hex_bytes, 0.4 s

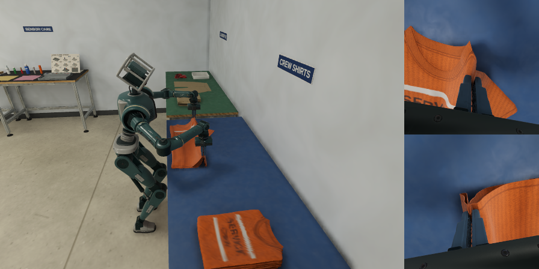R 18 856 1318, 0 100 0, -99 0 -14, 4. L -64 855 1934, 0 100 0, 99 0 13, 4. Base. Camera 1756, 1 47 88, 100 -1 0

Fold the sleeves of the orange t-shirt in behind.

7FF9F05AD7AF7FE7FEF238026105A58447FA812FFF800800800
